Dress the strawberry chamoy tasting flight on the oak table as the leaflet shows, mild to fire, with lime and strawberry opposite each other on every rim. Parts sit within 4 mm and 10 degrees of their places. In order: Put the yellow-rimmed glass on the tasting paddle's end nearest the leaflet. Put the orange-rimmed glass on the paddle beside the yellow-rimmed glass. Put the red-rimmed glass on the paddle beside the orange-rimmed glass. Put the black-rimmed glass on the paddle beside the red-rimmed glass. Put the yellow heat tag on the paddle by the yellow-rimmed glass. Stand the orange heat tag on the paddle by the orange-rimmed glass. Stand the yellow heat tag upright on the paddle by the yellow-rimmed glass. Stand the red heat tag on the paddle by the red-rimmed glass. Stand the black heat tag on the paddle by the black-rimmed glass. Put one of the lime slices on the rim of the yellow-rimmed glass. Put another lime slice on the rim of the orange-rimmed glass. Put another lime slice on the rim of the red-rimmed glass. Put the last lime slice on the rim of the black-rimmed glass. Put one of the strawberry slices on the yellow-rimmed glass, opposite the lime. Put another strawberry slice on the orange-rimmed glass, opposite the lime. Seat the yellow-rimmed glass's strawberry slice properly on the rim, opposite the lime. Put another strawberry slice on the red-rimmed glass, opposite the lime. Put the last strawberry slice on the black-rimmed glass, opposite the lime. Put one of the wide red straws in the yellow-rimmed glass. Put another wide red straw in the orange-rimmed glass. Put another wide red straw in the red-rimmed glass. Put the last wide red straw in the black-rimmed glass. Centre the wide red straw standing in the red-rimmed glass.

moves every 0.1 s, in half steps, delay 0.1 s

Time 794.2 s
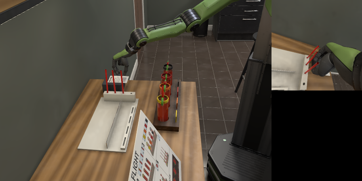C533 R471653530497600495412500548024t515527624i524566625m506566626r490540566e561599554

Rt500504500i500496500m500495500
Rt500505500i500495500m500494500
Rt500505500i500495500m500494500
Rt500504500i500494500m500494500
Rt500504500i500495500m500494500
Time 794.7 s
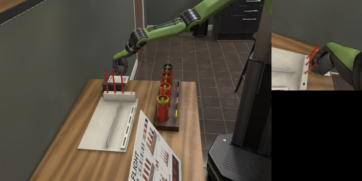C533 R471653530497600495412500548014t515532624i524561626m506560626r490540566e561599554

Rt500504500i500494500m500494500
Rt500504500i500494499m500494499
Rt500504500i500494499m500495499
Rt500504500i500495500
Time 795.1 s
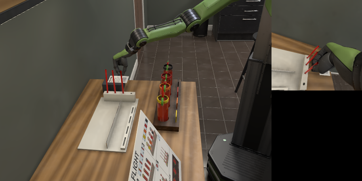C533 R471653530497600495412500548002t515536624i524554625m506553625r490540566e561599554

Rt500501500i500501500m500499500
Rr500500499
hold
Rm500500499
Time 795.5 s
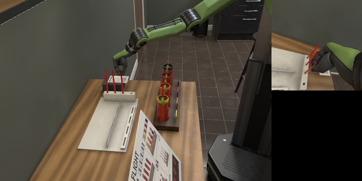C533 R471653530497600495412500548001t515537625i524554625m507552626r490540565e561599554

Rt500502499i500498500m500498499r500500499
hold
R500496500
R500482500500502500500
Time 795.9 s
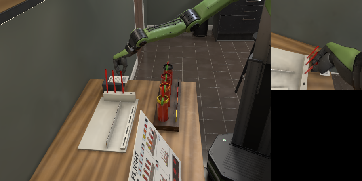C533 R471653530497600495412500548001t515537624i524553625m507552625r490540564e561599554

R500466500500506500500
R500448500500508500500
R502438500500508500500
R502440500500508500500
